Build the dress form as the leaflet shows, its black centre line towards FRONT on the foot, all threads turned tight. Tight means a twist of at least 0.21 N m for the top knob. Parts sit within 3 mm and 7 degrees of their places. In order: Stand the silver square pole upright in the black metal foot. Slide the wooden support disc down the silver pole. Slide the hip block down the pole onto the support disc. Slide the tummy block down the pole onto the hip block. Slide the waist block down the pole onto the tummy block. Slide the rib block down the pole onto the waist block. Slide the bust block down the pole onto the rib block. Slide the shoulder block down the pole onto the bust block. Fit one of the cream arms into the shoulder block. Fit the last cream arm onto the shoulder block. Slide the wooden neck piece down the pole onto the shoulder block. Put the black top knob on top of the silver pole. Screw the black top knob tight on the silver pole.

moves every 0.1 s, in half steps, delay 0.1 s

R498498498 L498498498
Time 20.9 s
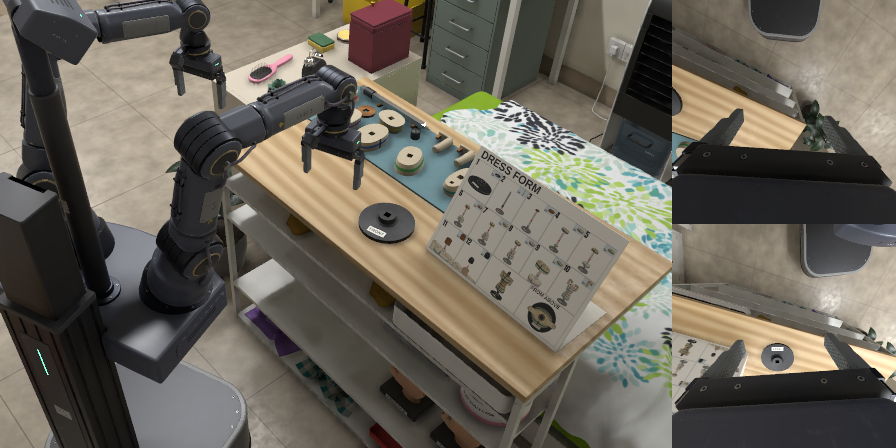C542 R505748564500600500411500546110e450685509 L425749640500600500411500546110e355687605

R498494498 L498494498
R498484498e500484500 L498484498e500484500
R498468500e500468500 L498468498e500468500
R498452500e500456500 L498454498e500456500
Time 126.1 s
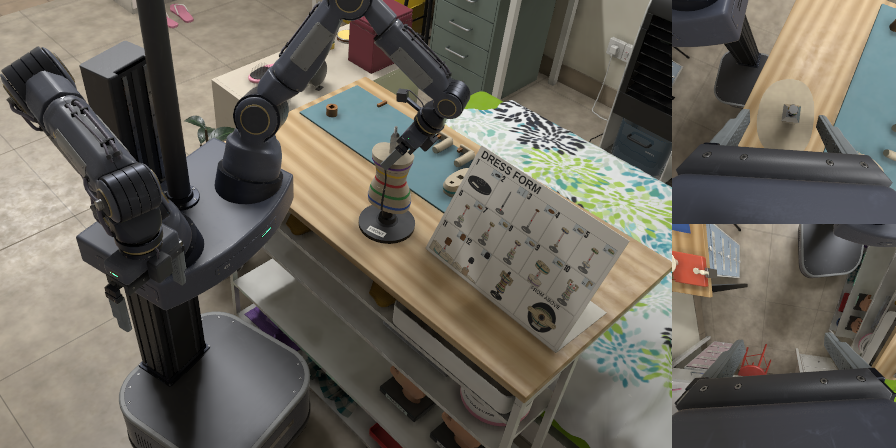C542 R433719448500600500557500582110e385656510 L543767610452585522549505587093e514669623

L506490499500500498500
L513478496
L521464492
L529448489500500498500
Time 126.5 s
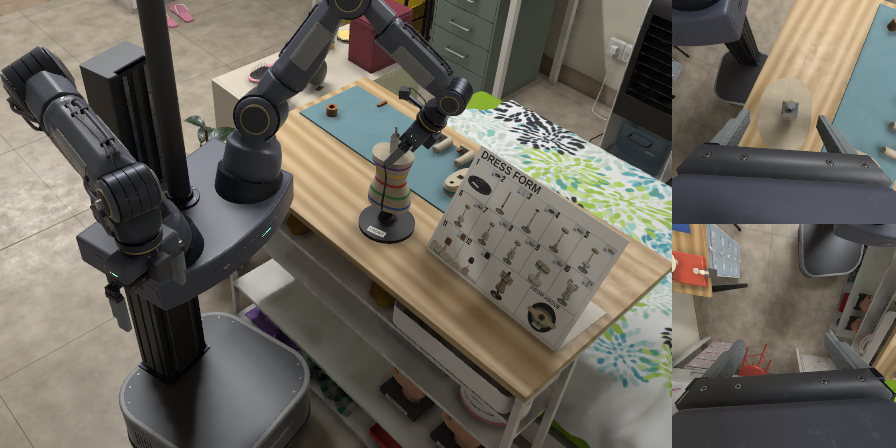C542 R433719448500600500557500582110e385656510 L546763609453586522549505587093e514669622

L536434484
L544416484499494496500
L555396492499480492500
L565392511495464485491
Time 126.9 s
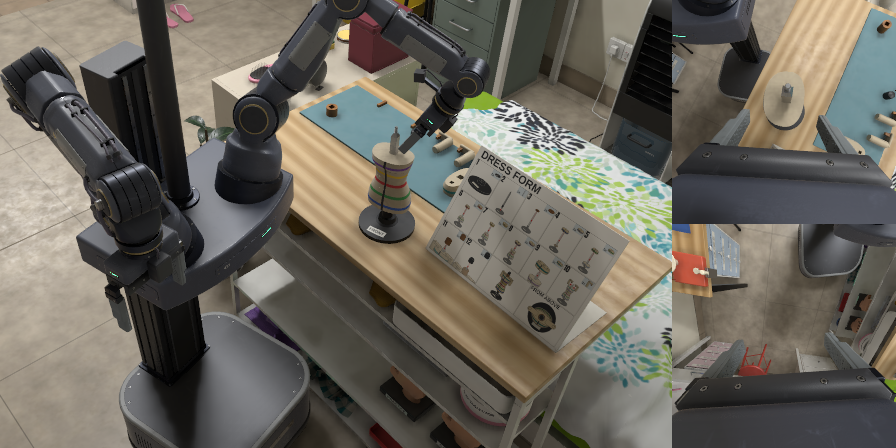C542 R433719448500600500557500582110e385656510 L555747606455587519544504590093e513668621

L577400535494452479500
L582440561496446476500
L588490582497438474500
L583544589501438473500
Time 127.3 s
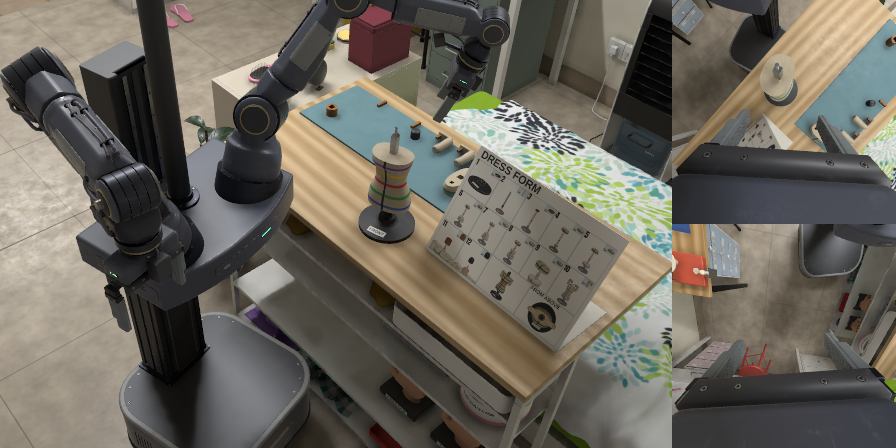C542 R433719448500600500557500582110e385656510 L572734616466594501509503600084e515670624

L569582583504448475500
L556604573504456479500
L548618567505460481500
L541624562505464485500
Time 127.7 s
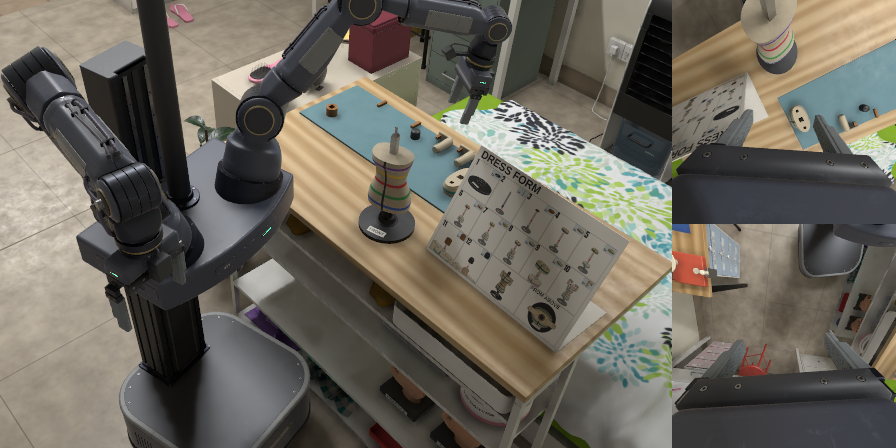C542 R433719448500600500557500582110e385656510 L586756633482598494473501596084e520676628

L536628555507466484500
L531628549508468486500
L528630546508470486500
L526630544508472488500
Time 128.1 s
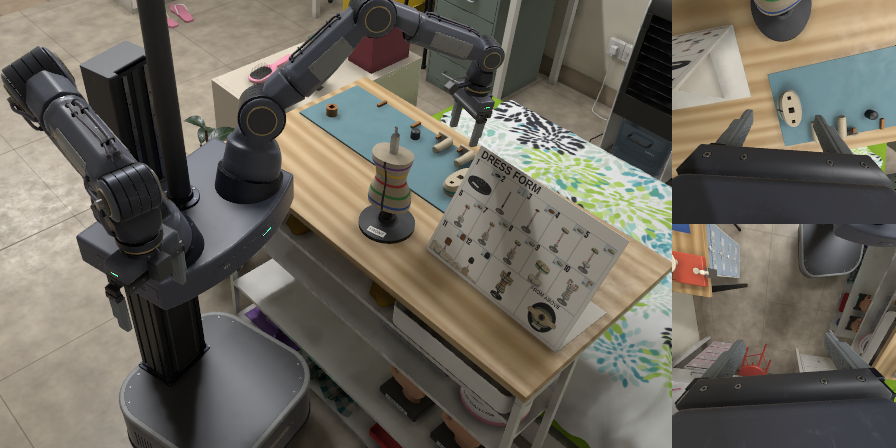C542 R433719448500600500557500582110e385656510 L593782643492600496452500588084e528686631

L521624539508472488500
L516608532508474488500
L510582523506476491500
L506552513505480493500
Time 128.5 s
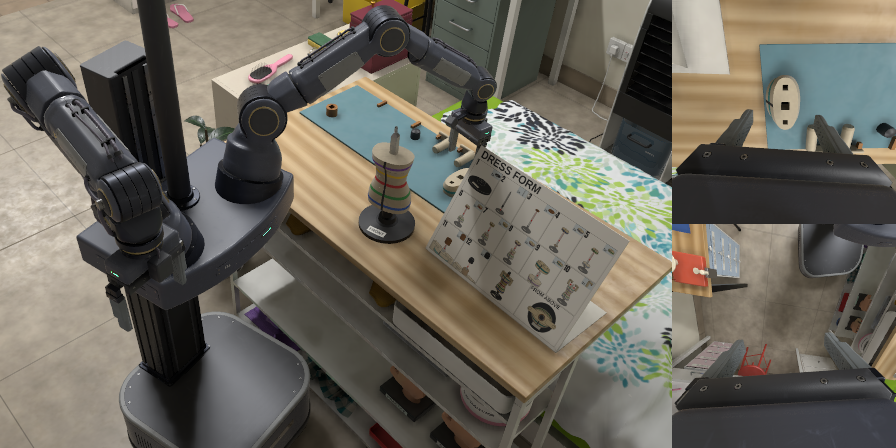C542 R433719449500600500557500582110e385656510 L597802648499600500437499578084e535697632

L503524508
hold
L498498500
hold
hold
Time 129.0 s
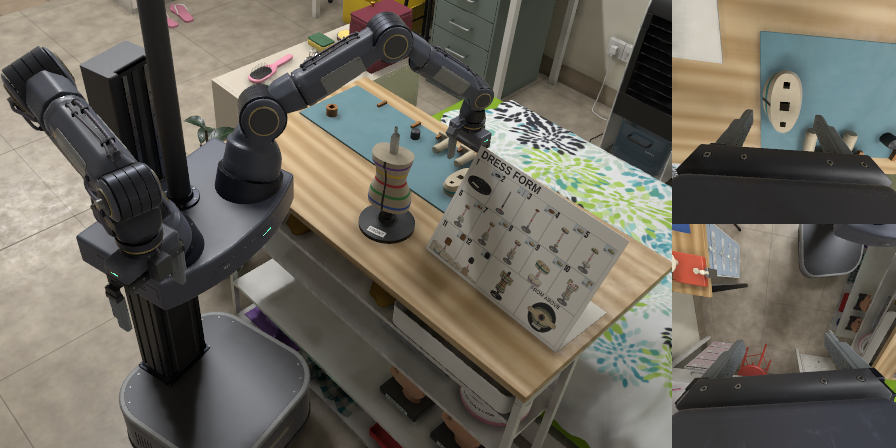C542 R433719448500600500557500582110e385656510 L597804649500600501435499576084e536698632

hold
L496498501
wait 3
L498512500
L498528498
L498544498
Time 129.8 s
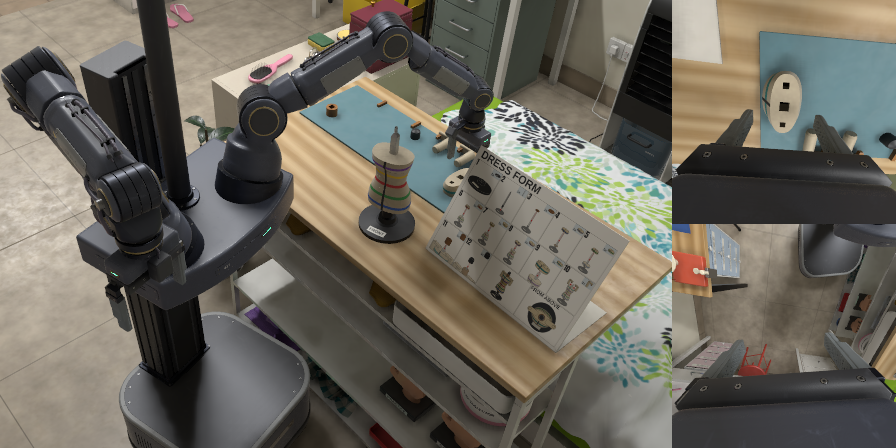C542 R433719448500600500557500582110e385656510 L597806649500600501435499576084e537700632

L498550498500500498500
L498548498
L498544498
L500532500
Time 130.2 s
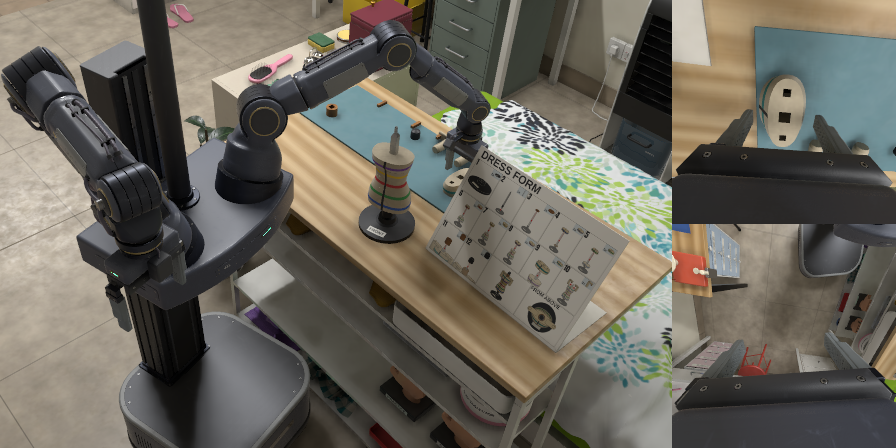C542 R433719448500600500557500582110e385656510 L597817649500600501435500576084e540706632

L498522500
hold
L498502500
hold
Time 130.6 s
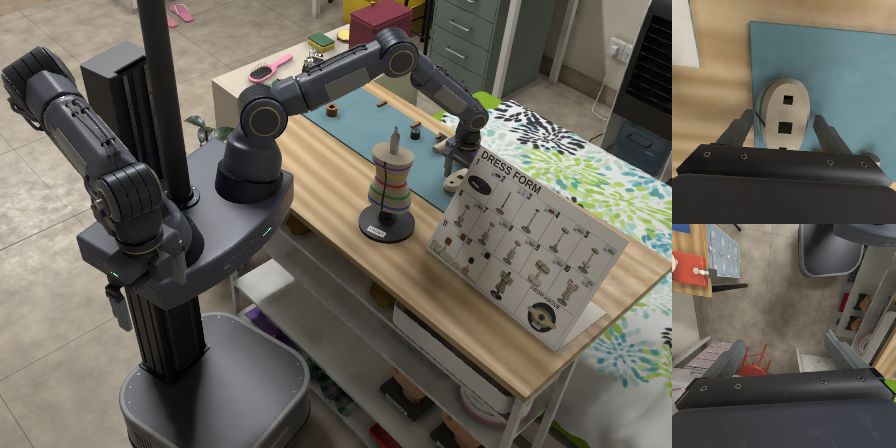C542 R433719448500600500557500582110e385656510 L597820649500600501435500576084e541708632

hold
L498498500500500500479
hold
hold
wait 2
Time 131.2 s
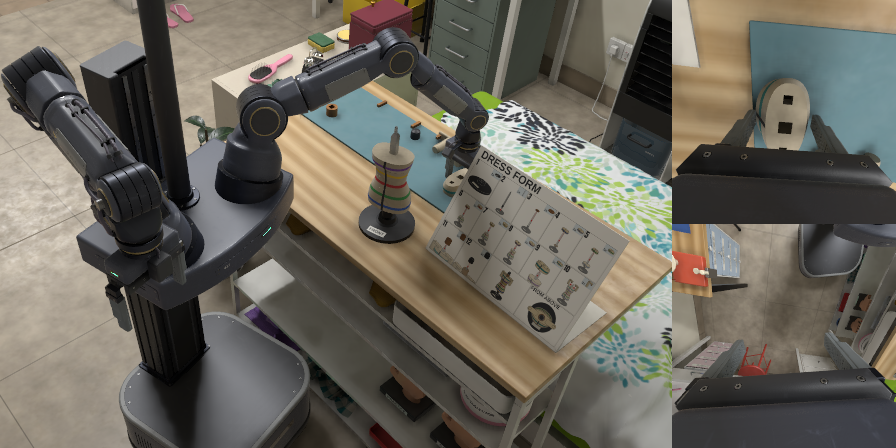C542 R433719448500600500557500582110e385656510 L597820649500600501435500576068e541709632

hold
hold
L498498500500500500494
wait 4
L498492500
L498480500
L498464500
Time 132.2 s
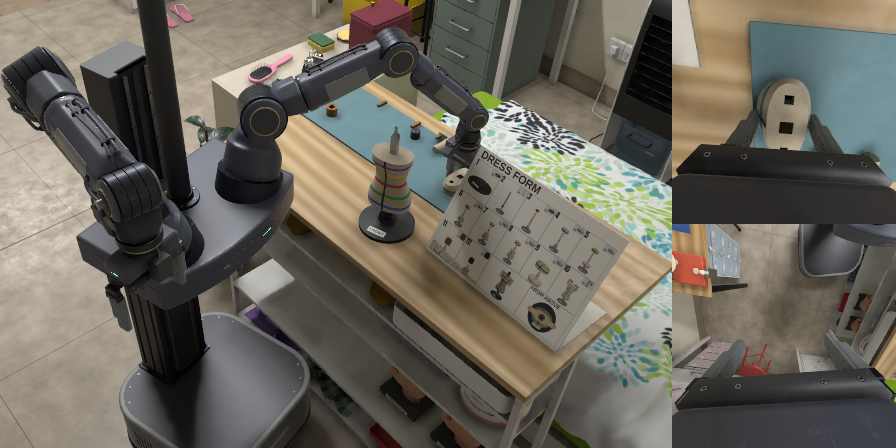C542 R433719449500600500557500582110e385656510 L597819649500600501435500576068e540708632

L498448498e487468504
L498428498500502500500
L496406499500506500500
L488390492500514500500
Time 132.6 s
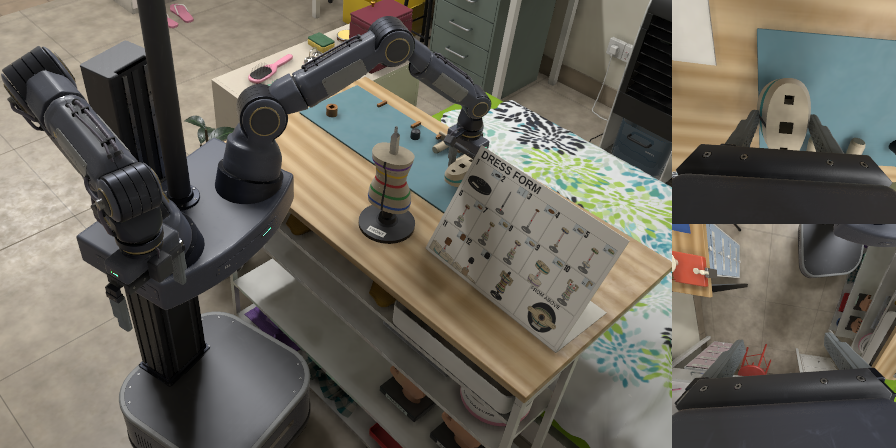C542 R433719449500600500557500582110e385656510 L597805649500600501437500577068e536698633

L477378484500524500500
L463372476500532500500
L452370468500536500500
L444380461500538502500
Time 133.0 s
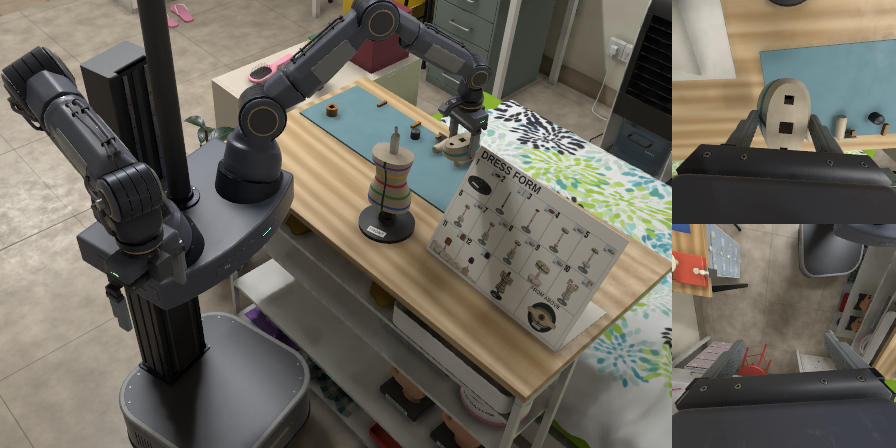C542 R433719448500600500557500582110e385656510 L590780644501600501453500588068e524681631

L439382456498540502500
L433388453498540502500
L429392452500540500500
L426396448500542500500
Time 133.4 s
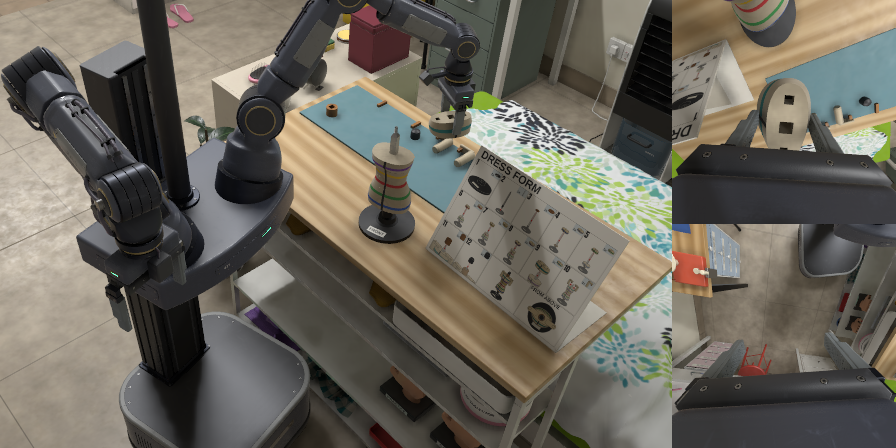C542 R433719448500600500557500582110e385656510 L575754634501600500483500599068e505666630

L424398446500542502500
L419404445500544502500
L414406440498548502500
L408418437498554502500
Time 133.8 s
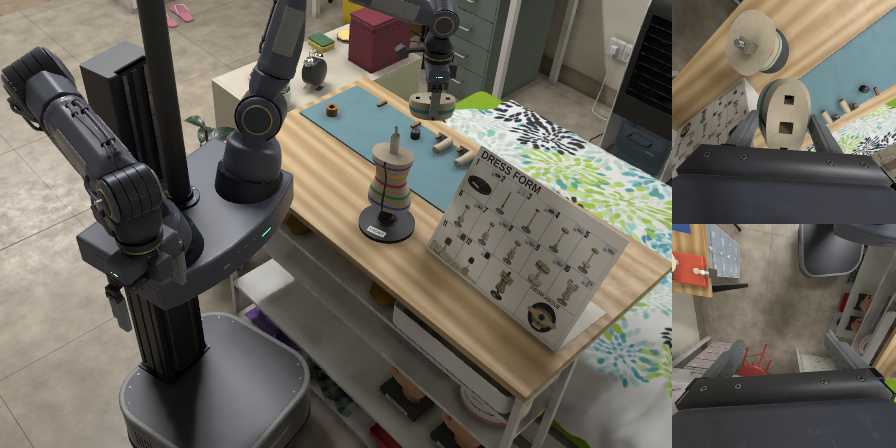C542 R433719448500600500557500582110e385656510 L561737624501600500511500599068e486658632

L403436434500562502500
L412478438500562502500
L439538456500552502500
L467568475498536502500
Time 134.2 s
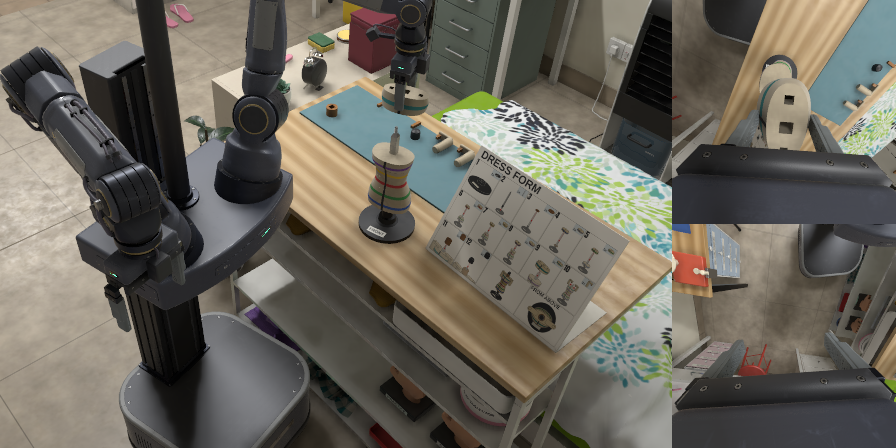C542 R433719448500600500557500582110e385656510 L544735611500600501553500585068e472656635

L488556490
L496526499500504500500
L498508500
hold
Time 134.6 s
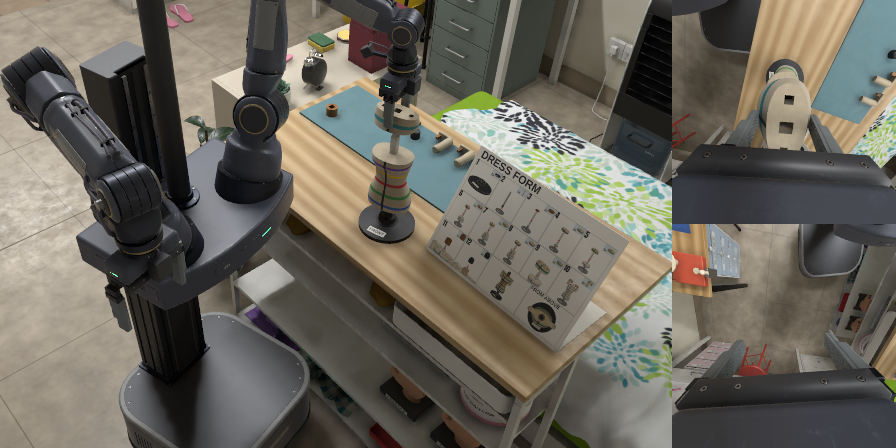C542 R433719448500600500557500582110e385656510 L543741611499600500556500583068e473656635

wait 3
L498500502
hold
L500500502
L500498502
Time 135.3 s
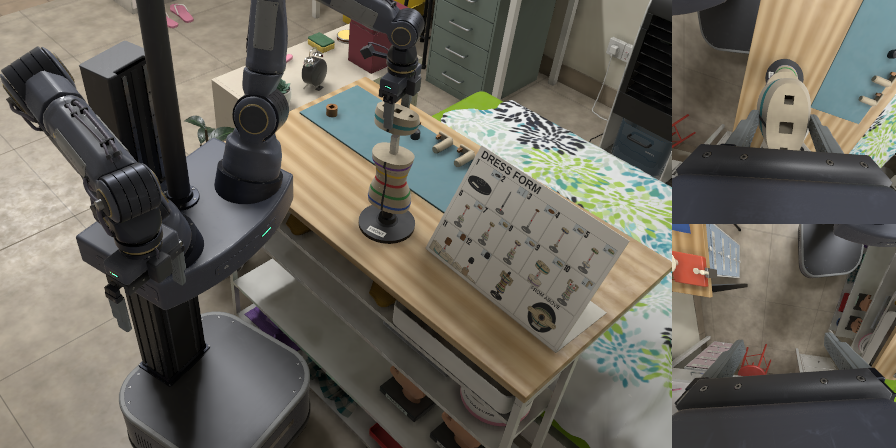C542 R433719448500600500557500582110e385656510 L543741611500600500556500583068e474656635

hold
hold
L496506501498500498500
L496516501498502498500
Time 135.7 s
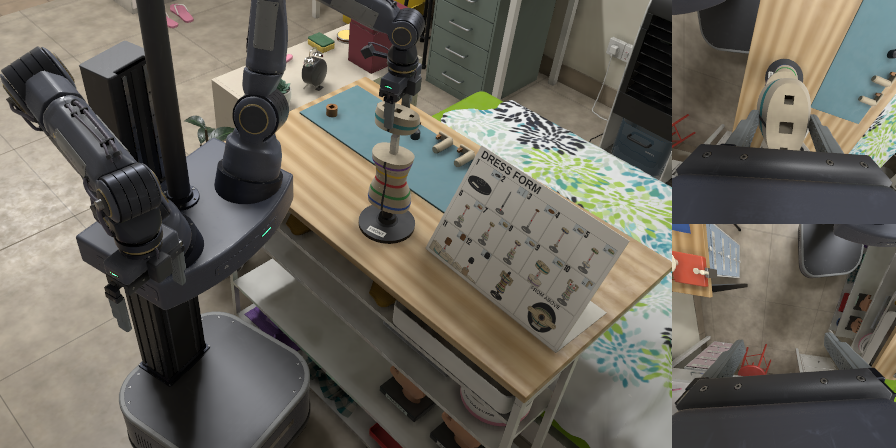C542 R433719448500600500557500582110e385656510 L543741611500600500556500583068e474656635

L496530501
L496540501
L498548500
L498554500
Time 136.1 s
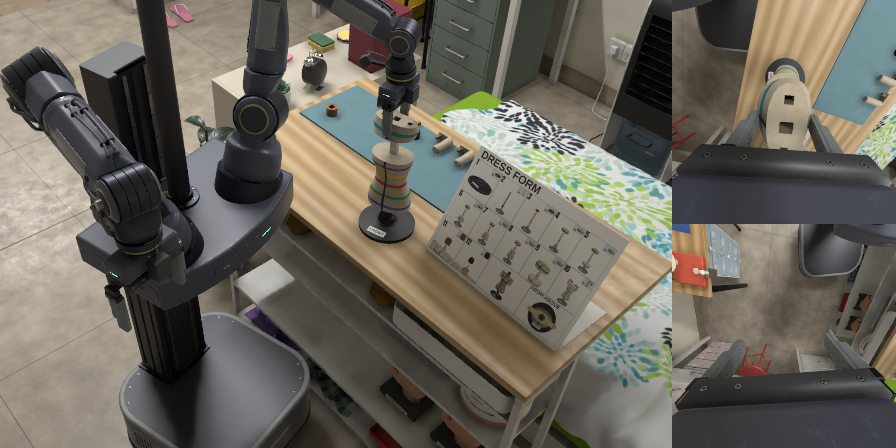C542 R433719448500600500557500582110e385656510 L543749611500600499557500582068e476656634

L498558502
L498560502
L498548500
L498532500
